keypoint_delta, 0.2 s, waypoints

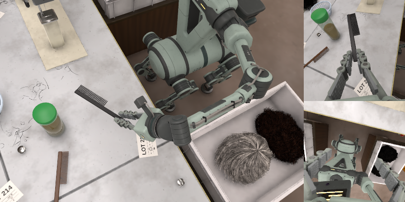R 16 550 802, 0 100 0, -48 0 88, 116. L -9 757 281, -60 71 37, 52 0 85, 13. Camera 1676, 10 90 41, 99 -11 0

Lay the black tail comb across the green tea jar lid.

R500500500 L466465517474500459495500478
